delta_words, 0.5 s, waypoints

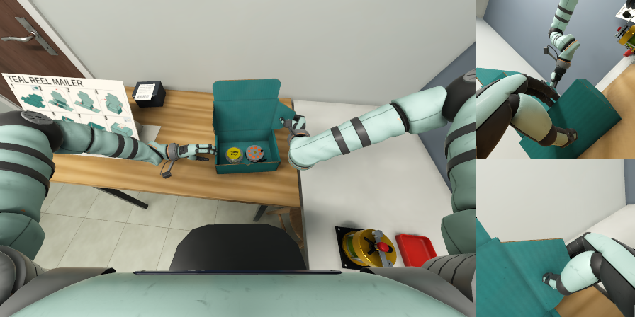R 166 426 414, -50 42 75, 83 0 55, 2, tips 13 32 103, 18 45 103, 4 47 104. L -106 519 311, 78 62 10, -62 79 -3, 48, tips 13 -10 104, 18 -71 105, 3 -70 105. Base. Head 0 53. Camera 581, 0 87 50, 100 0 0

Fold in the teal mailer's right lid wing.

R left 1 away 3 tipaway 0 open 4t500497501i500503502m499501500 L down 10 tipleft 2 close 16t500500500i499521498m500517498 B500500500
